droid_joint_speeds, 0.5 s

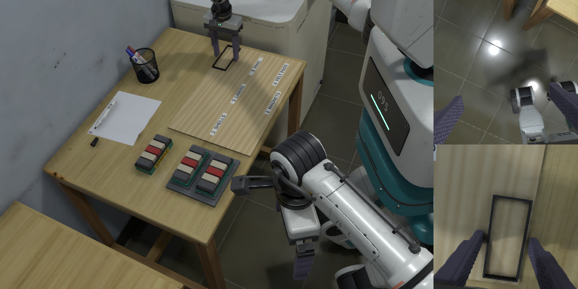R joints 93 76 -116 57 -77 71 -76, 402 -659 26, 0 0 -100, 82 -57 0, 68. L joints 127 49 -101 111 118 -98 61, 385 214 299, 0 0 -100, 0 -100 0, 128. Torso joints 306. Base. Camera 493 542 1036, 0 -62 -79, -99 13 -10

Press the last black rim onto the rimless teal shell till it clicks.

[-0.02, -0.01, -0.01, -0.02, 0.02, -0.02, -0.01, 0.63, 0.00, 0.00, 0.00, 0.00, 0.00, 0.00, 0.00, 0.00, 0.000, 0.000, 0.000, 0.000]
